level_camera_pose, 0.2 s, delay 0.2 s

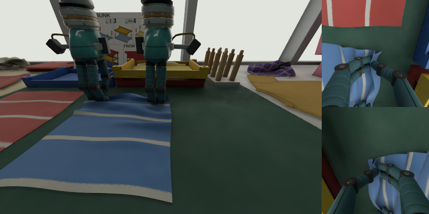R -6 127 257, 0 100 0, -13 0 -99, 0, tips 0 0 143, 12 13 145, -12 17 145. L -158 127 272, 0 100 0, 1 0 100, 0, tips 0 -2 143, 12 -16 145, -12 -19 145. Base. Head 0 32. Camera 143, 0 53 85, 100 0 0
R499532314500600500487500401000t500500500i500500500m500500500 L461532318500600500501500600000t500500500i500500500m500500500 B500500500 E500500

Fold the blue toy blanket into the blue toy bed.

R499530314500600500488500401000t500502499i500497499m500498500 L460531318t500497499i500504499m500504499
